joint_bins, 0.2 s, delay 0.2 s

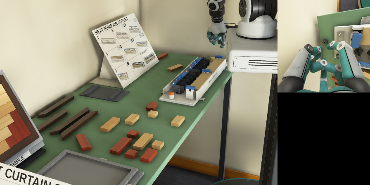R joints 72 36 113 -45 17 -44, 186 -547 109, -10 -36 -93, 96 21 -19, 26, tips 0 -17 147, 26 -8 146, -12 -17 93, -16 21 146, -15 -5 146. Torso joints 741. Base. Camera 221 1479 688, 18 -90 -40, -98 -19 -3

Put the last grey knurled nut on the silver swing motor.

125 139 127 70 129 161 43 128 128 128 128 128 128 128 128 128 128 128 128 128 128 128 128 128 128 128
